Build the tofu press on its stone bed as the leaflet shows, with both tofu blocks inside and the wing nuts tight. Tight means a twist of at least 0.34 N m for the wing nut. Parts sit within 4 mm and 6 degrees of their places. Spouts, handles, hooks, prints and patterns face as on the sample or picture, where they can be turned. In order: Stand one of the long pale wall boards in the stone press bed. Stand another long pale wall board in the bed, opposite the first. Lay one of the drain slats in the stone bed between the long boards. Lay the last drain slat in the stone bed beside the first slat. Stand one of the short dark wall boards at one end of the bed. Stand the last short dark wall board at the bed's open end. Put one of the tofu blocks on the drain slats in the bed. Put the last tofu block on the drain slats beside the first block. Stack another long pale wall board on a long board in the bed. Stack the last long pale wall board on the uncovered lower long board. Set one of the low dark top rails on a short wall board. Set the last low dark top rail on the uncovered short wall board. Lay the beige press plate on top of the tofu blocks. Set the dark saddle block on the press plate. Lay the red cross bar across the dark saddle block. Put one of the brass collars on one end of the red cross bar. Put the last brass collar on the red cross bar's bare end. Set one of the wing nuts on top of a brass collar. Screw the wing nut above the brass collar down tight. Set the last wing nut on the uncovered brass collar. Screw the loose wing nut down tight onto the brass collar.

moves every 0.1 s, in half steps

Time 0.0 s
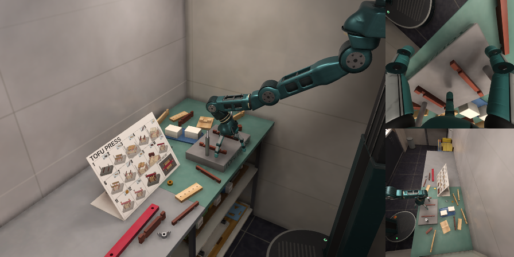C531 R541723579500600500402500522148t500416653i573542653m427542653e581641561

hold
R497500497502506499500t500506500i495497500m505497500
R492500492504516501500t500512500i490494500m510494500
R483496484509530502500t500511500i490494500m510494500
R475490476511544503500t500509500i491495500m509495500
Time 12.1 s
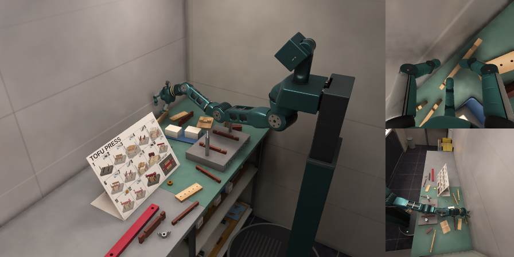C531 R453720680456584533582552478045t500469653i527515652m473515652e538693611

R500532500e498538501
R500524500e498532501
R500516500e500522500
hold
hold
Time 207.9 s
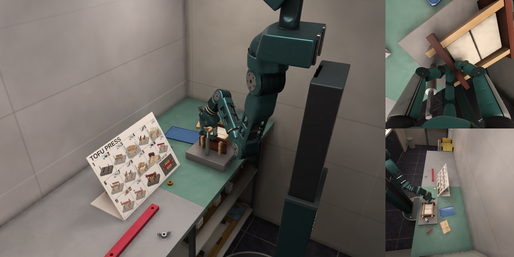C531 R523712586514598514599487491007t500493651i517510657m493504652e552682520

R500518500
hold
hold
hold
R500500500
Rt500488500i504502500m490506500
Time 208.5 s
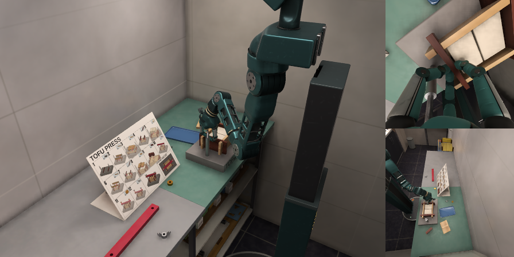C531 R523714586514598514599488491007t500493651i517510657m493504652e552682519

Rt500489497i512507500m491505499
Rt500488497m491505499
Rt500490500i510506499m489506500
Rt500496503i502501498m495503501
Rt500499504i499499497m498501502
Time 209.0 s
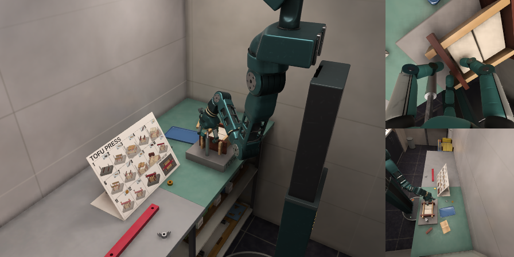C531 R523714586514598514599488491036t500477650i529516656m480511651e552682519

hold
hold
Ri500500499
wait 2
R500490500
R500478500
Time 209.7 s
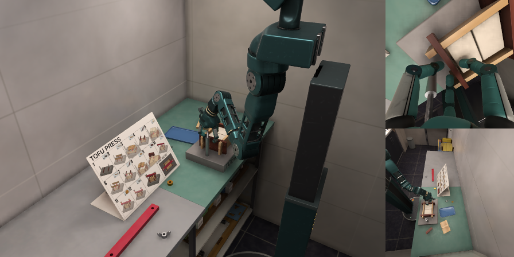C531 R523713586514598514599488491033t500478652i527515653m481511653e552682520

R500466500
R499462498
R499468498
R500478500
R500488500500502500500
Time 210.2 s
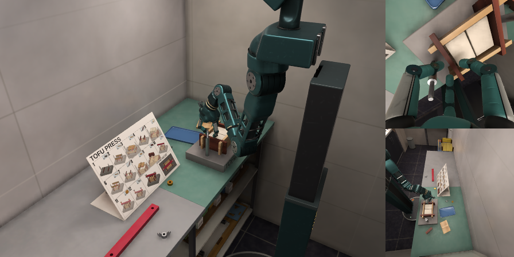C531 R523705586513598514599488491033t500478652i527515653m481511653e551681523

hold
hold
hold
R498488513502498499500t500492501i499500500m493504500
R498476527506494499500t500486501i504502500m488507500
R496468551512492497500t500483500i509505500m485509500
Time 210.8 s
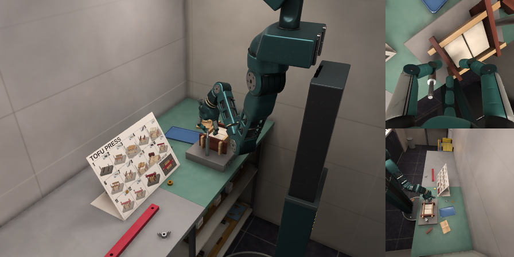C531 R523702588514598516599487492043t500471653i527516653m475514653e550680526

R495466573516490495500t500483500i513508500m484509500
R496462589517488494500t500483500i515509500m484509500
R497462595517486494500t500484500i514508500m485508500
R497464595516488492500
R495464596515488493500
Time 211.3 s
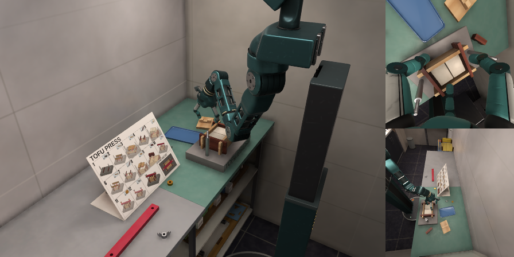C531 R522692612516593532598483500092t500445653i546527653m453527653e546673541

R495464596513490494500
R496464598513490494500
R498464597513490494500
R497464595514490496500
R495466596514490496500
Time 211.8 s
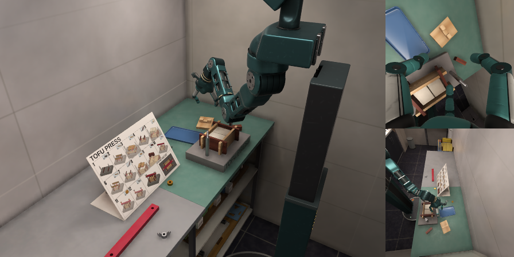C531 R521683638518588544597477507095t500444653i548528653m451528653e543660558

R495466596514490496500
R495466596516488495500
R497466595517486494500
R498468590520486495500
R498470581520488495500
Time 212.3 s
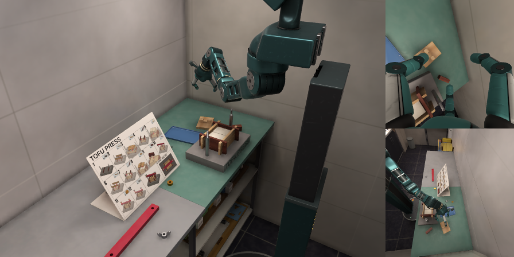C531 R520674664516580558595471514095t500444653i548528653m451528653e542642572

R499478559516490495500
R499484538511492495500
R500494519
hold
hold
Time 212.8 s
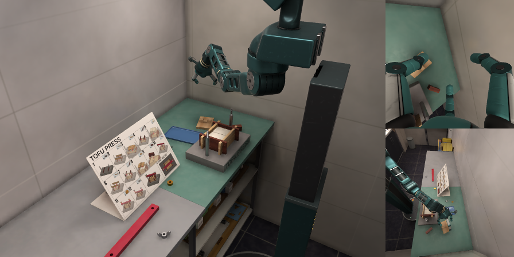C531 R520670674516574565593466516095t500444653i548528653m451528653e542634576

hold
hold
R499504498
R499514498e500518500
R500528500e500532500
R500538500e500542500
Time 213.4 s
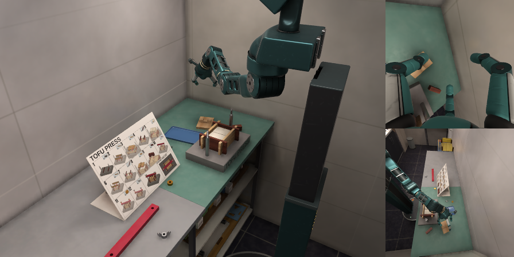C531 R520674673515574565593467516095t500444653i548528653m451528653e542638576

R500544500e500544500
R500554500e501548497
R500556500e501548497
R500548500e500546500
R500546500e500546500
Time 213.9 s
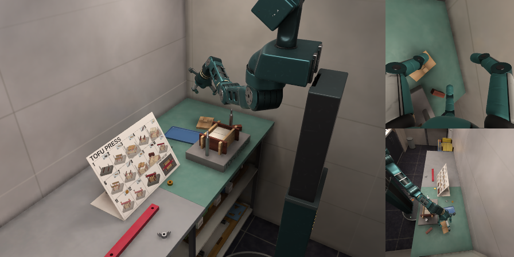C531 R520687674515574565593467516095t500444653i548528653m451528653e542650576

R500546500e500546500
R500544500e500546500
R500546500e500546500
R499546498e500548500
R499544498e500546500
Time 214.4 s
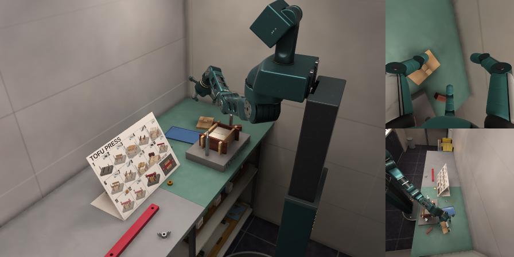C531 R520700674515574565593467516095t500444653i548528653m451528653e542662576

R500546500e500546500
R500544500e500546500
R500544500e500546500
R500546500e500546500
R500546500e500546500
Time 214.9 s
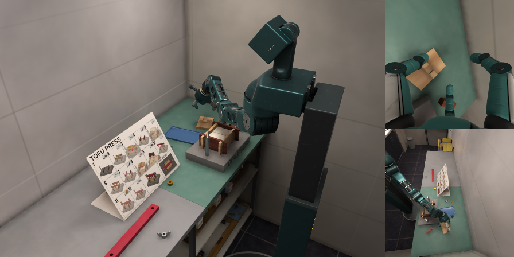C531 R520712674515574565593467516095t500444653i548528653m451528653e542675576

R500542500e500546500
R500536500e500544500
R500526500e500536500
R500514500
R500504500
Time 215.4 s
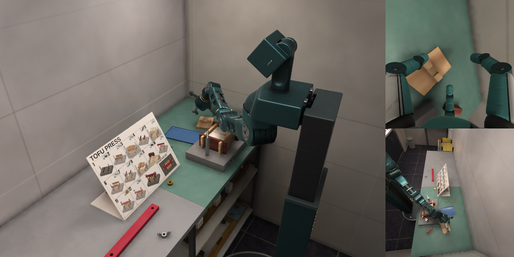C531 R520720674515574565593467516095t500444653i548528653m451528653e542684576

hold
hold
hold
R501518497
R501534497
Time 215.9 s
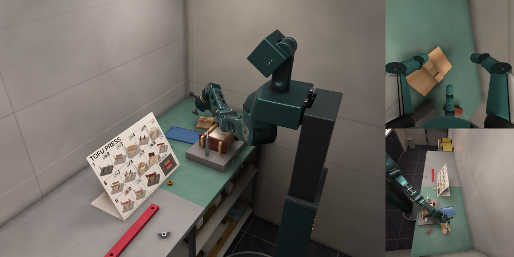C531 R520723673515574565593467516095t500444653i548528653m451528653e542685576

R502544499
R502544499
R502538499
R500526500
R500512500
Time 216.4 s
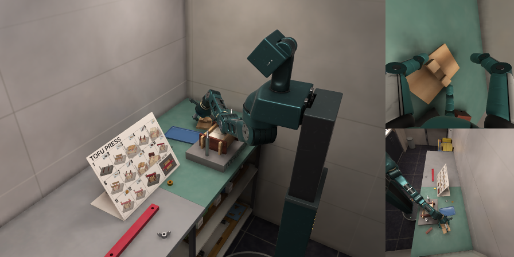C531 R520732673516574565593466516095t500444653i548528653m451528653e542687574

R499504498
hold
hold
Rt500512500m510494500
hold
hold
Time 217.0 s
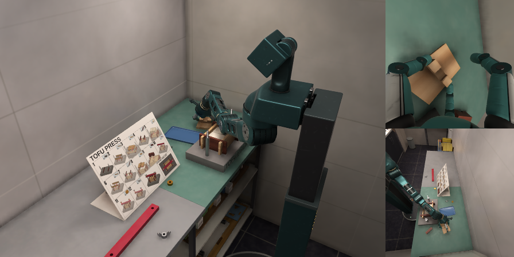C531 R520732673515574565593467516085t500452653i548528653m458525653e542687574

Rt500506499m505497499
R500500500t500508498m509495498
Rt500511498m512493498
Rt500512497m515492497
Rt500513497m517490497
Rt500514497m519489496
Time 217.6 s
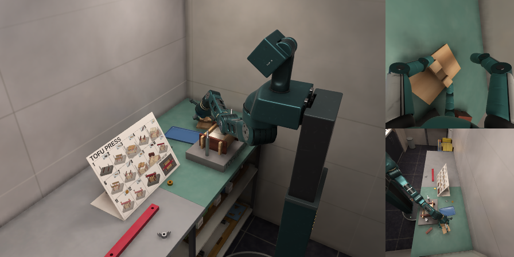C531 R520732673515574565593466516083t500455652i548528653m458524652e542687574

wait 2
R500496500
R500488500e502492499
R500474500e501478497
R499460498e501466497
R499450498e500460500
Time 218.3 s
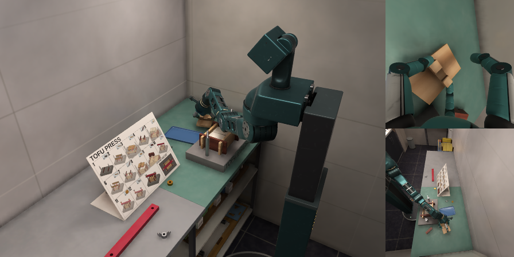C531 R520727673515574565593467516083t500455652i548528653m458524652e542683574

R499454498e500462500
R500462500e502464499
R500464500e502464499
R500462500e502464499
R500462500e502464499
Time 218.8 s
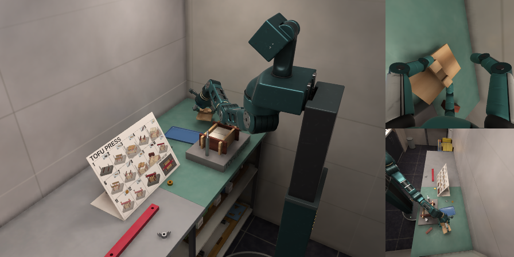C531 R520716673515574565593467516083t500455652i548528653m458524652e542673574

R500464500e502464499
R500464500e502466499
R500468500e501468497
R500468500e501468497
R500468500e501468497
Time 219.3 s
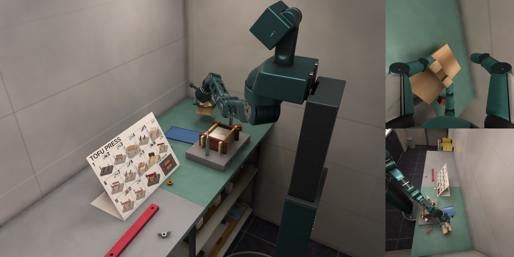C531 R520707673515574565593467516083t500455652i548528653m458524652e542664575

R500468500e501468497
R499468498e501468497
R499466498e501466497
R500464500e502464499
R500466500e502466499
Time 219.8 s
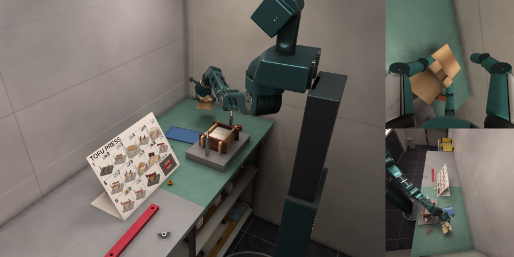C531 R520698673515574565593467516083t500455652i548528653m458524652e542655575

R502474499e501468497
Re501478497
hold
hold
hold
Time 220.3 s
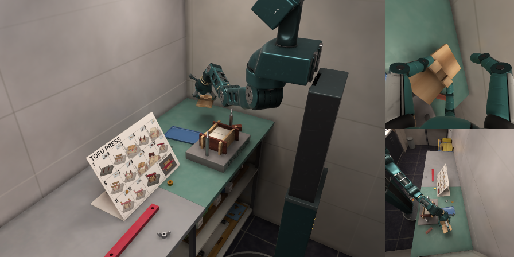C531 R520695673515574565593467516083t500455652i548528653m458524652e542651574

hold
R501496483500502500500
R502496461499506498500
R505498434499510498500
R509496415499514498500
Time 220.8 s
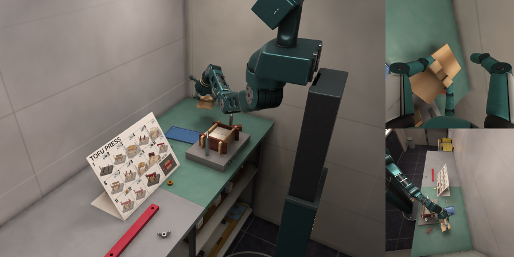C531 R521694666518575564593466513083t500455652i548528653m458524652e542660568

R513496401499514498500
R512494397500514500500
R514496396500514500500
R517498396500512500500
R518502395502512499500
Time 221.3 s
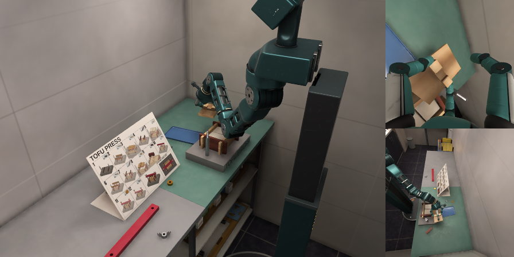C531 R524694639525575562594466502083t500455652i548528653m458524652e543680550

R522504398502512499500
R528506399500512500500
R533510403499514498500
R537514410499516498500
R535516423499516498500
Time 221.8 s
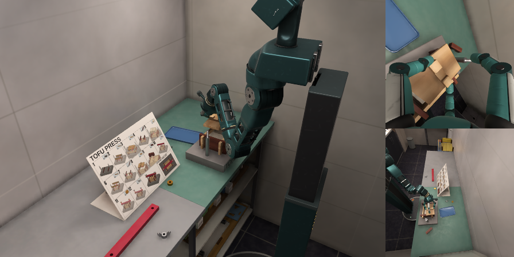C531 R532696612533574559594466491083t500455652i548528653m458524652e547691531

R524520451
R511524479499506498500
R502518496
hold
hold
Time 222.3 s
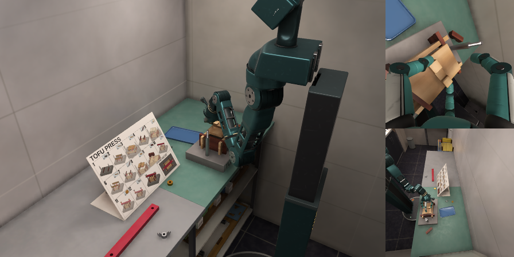C531 R536700606536574557593465486083t500455652i548528653m458524652e550694523

R500498500
hold
hold
R499506498498500501500
R499516498
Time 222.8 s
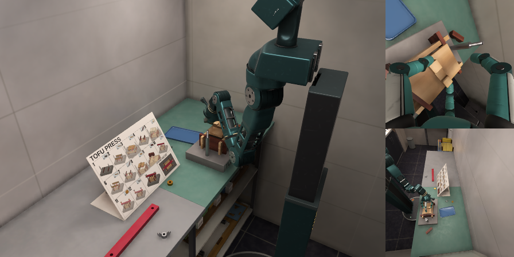C531 R536701605536574556593465486083t500455652i548528653m458524652e550694523

R499520498
R500518500
R500516500
R500516500
hold
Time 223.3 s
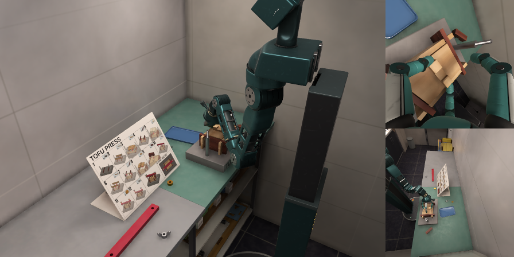C531 R536706605536575556593465486083t500455652i548528653m458524652e551695521

hold
hold
R500502500
R501506502497502499500
hold
hold
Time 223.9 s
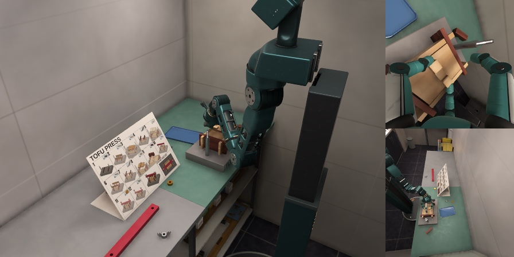C531 R536706606537575555593465486083t500455652i548528653m458524652e551695521

hold
Rt500488500m487508500
Rt500481499m479512498
Rt500476498m479512498
Rt500484499
R498506501500500500500t500494500m496502499
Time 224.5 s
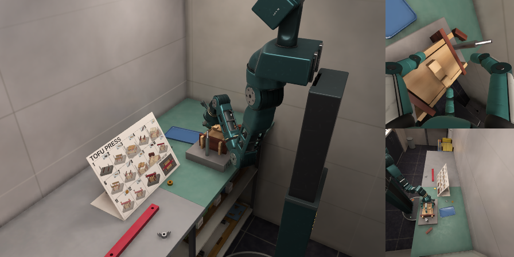C531 R536706606537575555593465485109t500436651i548528653m440535651e551695521

Rt500507502m507496501
Rt500518502m510494501
Rt500526500m509495501
Rt500527497m514492501
Rt500511497m519489501
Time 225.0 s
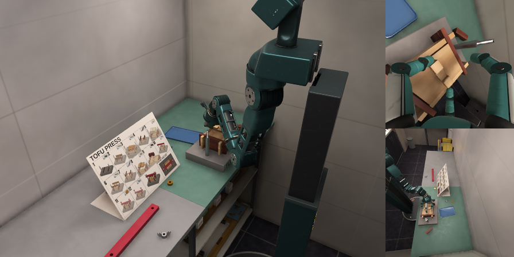C531 R536706606537575555593465486094t500457653i548528653m442533652e551695521

Rt500503497
R500502500t500494497m521488500
Rt500489497
Rt500485499
Rt500487501
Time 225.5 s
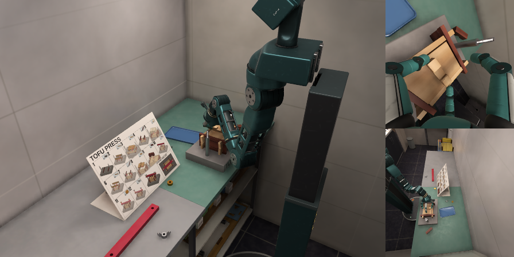C531 R536707605538575554592464485097t500445649i548528653m448530652e551695521

Rt500493503
Rt500500505
Rt500506505
Rt500511503
Rt500513500
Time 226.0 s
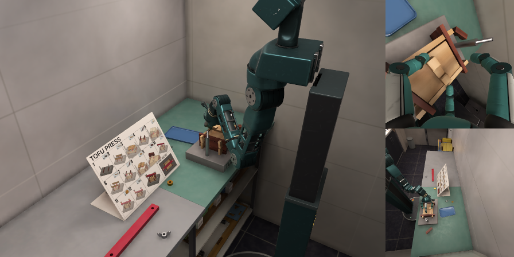C531 R536706605537575555593465486096t500445655i548528653m450529653e551695521

Rt500514496
R497502507t500508495
R496484505t500504495
R497466502t500505494
R498458501t500507496
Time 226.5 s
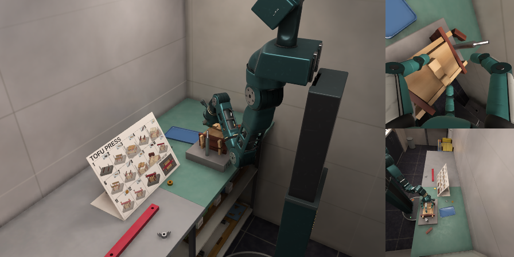C531 R535703606537575555593465486089t500449649i548528653m455526652e550694523

R500464500t500502500m509495500
R500478500500500500500t500496504
Rt500494504m502499500
R500498500t500496503
hold
R500498500t500504500i498499499m502499500
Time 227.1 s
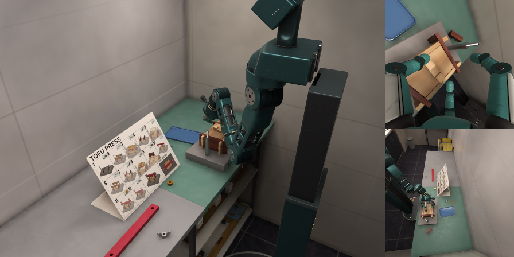C531 R535698606537575555593465486084t500446652i548528653m464521652e549693526

R507486503500506504500t500510500i493496499m504498500
R516472507500516512500t500512500i490494500
R530466519501528521500t500512500i490494500m504498500
R542468535501538529500t500512500i490494500m504498500
R553472552498544536500t500505500i490494500
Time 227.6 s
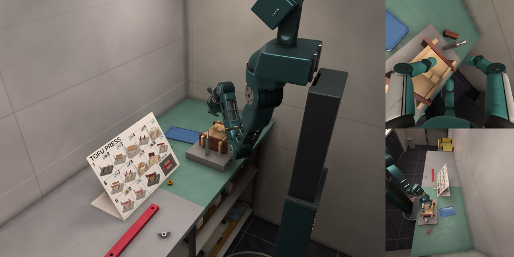C531 R541692609535580549592479468060t500463652i536521652m469518652e549691533

R558476568497546537500t500504500i496498500
R563482581496546535500i496498500
R565490587496542535500t500505499i495497499m505497499
R567498588493540535500t500501500i498499500m501500500
R568508585491540536500t500504499i495497499m504498499
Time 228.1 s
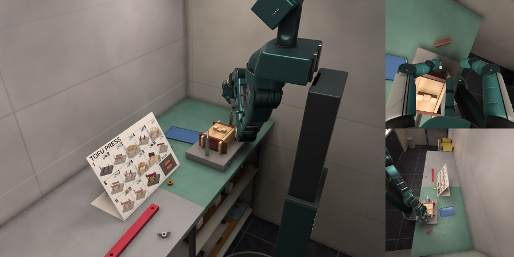C531 R557688630523592532575504434047t500468652i528516652m473516652e558681551

R566520582491542536500t500499501i501500501m498501501
R561536573490544537500
R545554559490544537500
R527570544490544537500t500499500
R506588529491546536500
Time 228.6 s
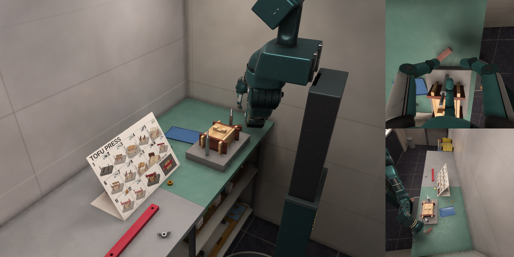C531 R571699647499599516539515409049t500467653i529516653m471516653e569671561

R490598518495544534500
R479602504498536527500
R476594498498526520500
R482574497500514512500
R492548498
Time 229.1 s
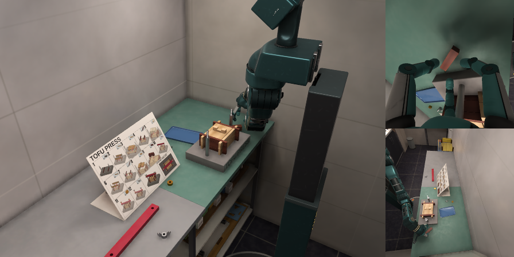C531 R567723649481597515507516402049t500467653i529517653m471517653e568674558

R496524498
R499508498
hold
hold
R499516498
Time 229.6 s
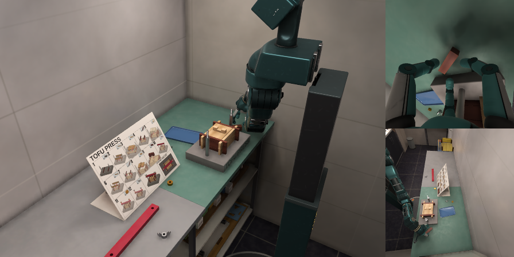C531 R566726649481597516507517402049t500467653i529517653m471517653e568675557

R499534498500502500500
R499544498
R500542500
R500536500
R501526502502500499500
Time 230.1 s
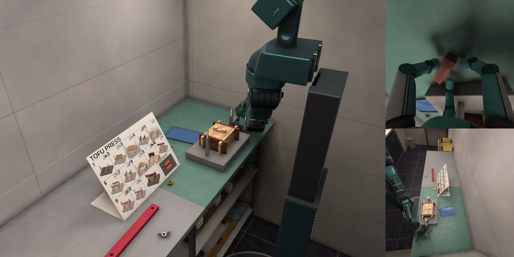C531 R566736649481597516506517402049t500467653i529517653m471517653e568675558

R500514500
hold
hold
hold
Rt500515500i488493500m512493500
hold
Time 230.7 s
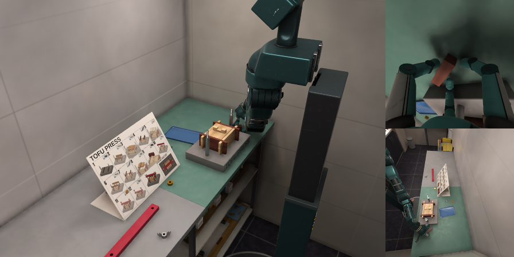C531 R566737649482597516506518402044t500471653i526515653m473515653e568675558

hold
Rt500511498i490494498m508495499
Rt500517495i488493496m512493497
Rt500522492m515491494
R500502500t500526488m518490491
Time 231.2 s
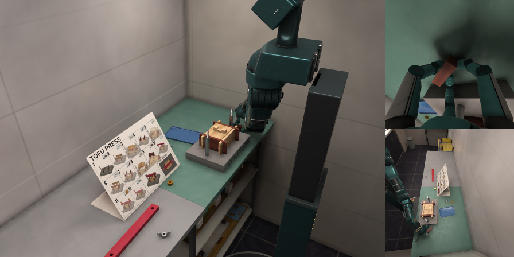C531 R566737649482597516506518402032t500477655i522513655m479512655e568675558

Rt500529484m519489490
Rt500532482
hold
hold
R500498500
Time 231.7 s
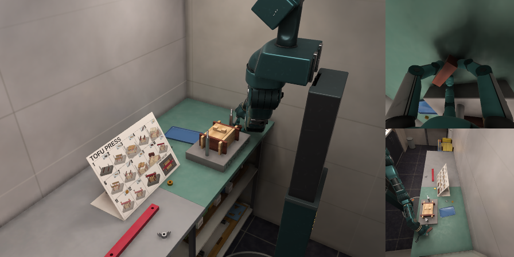C531 R566737649482597516506518402031t500478654i523513655m479512655e568675558

R500488500e501482502
R500472500e501464502
R500454500e501454502
R499446498e499456498
R500444500e500456500
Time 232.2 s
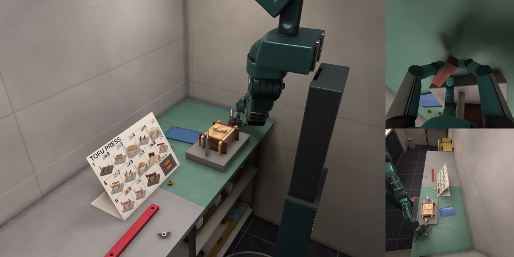C531 R566727649482597516506518402031t500478654i523513655m479512655e568666558

R500448500e500456500
R500454500e500456500
R500456500e500456500
R500460500e501456502
R500462500e501456502
